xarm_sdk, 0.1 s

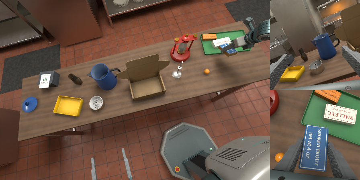R 551 -423 154, 32 -9 -94, -23 -97 2, 58. L 339 491 269, 98 -18 -7, -20 -94 -26, 128. Base. Camera 335 275 911, 33 -6 -94, -46 -88 -11
right.set_servo_cartesian([551.4, -422.5, 154.3, 179.0, -19.3, -12.8])
right.set_gripper_position(384)
left.set_servo_cartesian([338.9, 490.9, 269.4, -105.1, -74.1, -86.1])
left.set_gripper_position(850)
base.move(0.0, 0.0, 0.0)

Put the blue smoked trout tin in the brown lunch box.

right.set_servo_cartesian([535.8, -351.5, 165.5, 179.3, -17.2, -11.4])
right.set_gripper_position(365)
left.set_servo_cartesian([338.9, 491.1, 269.2, -104.9, -74.1, -86.3])
base.move(0.1, 0.1, 0.0)
